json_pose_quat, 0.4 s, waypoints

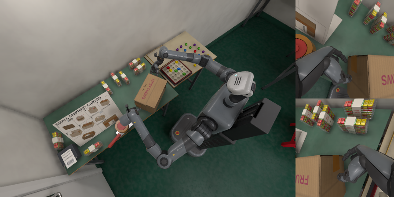R 633 -18 893, -57 68 -46, 69 9 -72, 28, tips 17 16 124, 26 77 125, 6 44 75, -13 40 67. L 535 331 893, -19 -83 -52, -64 -30 71, 27, tips 17 -16 124, 26 -76 125, 6 -43 75, -13 -40 67. Base. Camera 208 538 1968, 27 -29 -92, -76 -65 -2
{"right": {"position": [0.633, -0.018, 0.893], "rotation": [0.517, -0.675, -0.526, 0.016], "gripper": 0.028, "thumb": [0.017, 0.016, 0.124], "index": [0.026, 0.077, 0.125], "middle": [0.006, 0.044, 0.075], "ring": [-0.013, 0.040, 0.067]}, "left": {"position": [0.535, 0.331, 0.893], "rotation": [0.481, 0.800, -0.348, 0.091], "gripper": 0.027, "thumb": [0.017, -0.016, 0.124], "index": [0.026, -0.076, 0.125], "middle": [0.006, -0.043, 0.075], "ring": [-0.013, -0.040, 0.067]}, "base": [0.000, 0.000, 0.000]}

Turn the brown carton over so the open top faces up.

{"right": {"position": [0.625, -0.018, 0.899], "rotation": [0.447, -0.615, -0.624, -0.182], "gripper": 0.029}, "left": {"position": [0.526, 0.329, 0.897], "rotation": [0.319, 0.798, -0.456, 0.231], "gripper": 0.028, "thumb": [0.017, -0.016, 0.123]}, "base": [0.000, 0.000, 0.001]}
